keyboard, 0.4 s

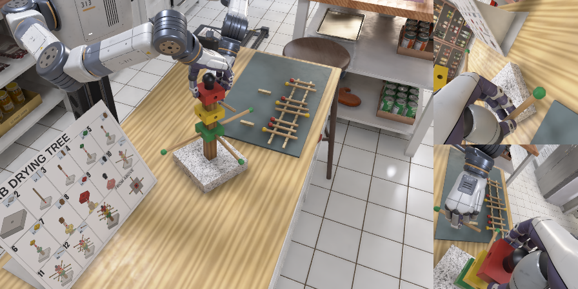R -20 592 806, 0 100 1, 79 0 61, 57, tips 15 11 124, 21 83 126, 4 82 126, -13 81 121, -27 81 109. L 10 749 958, 20 96 -21, 71 1 70, 3, tips 14 -38 124, 24 -56 125, 6 -57 125, -10 -43 56, -22 -41 51. Base. Camera 882, 0 70 71, 100 -1 0

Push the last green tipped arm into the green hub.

R> f1 x18 thumb 2 29 -7 index -1 -13 -2 middle 0 -6 -2 ring 0 -2 0 little 0 2 0 L> a68 r17 s42 e5 l1 x3
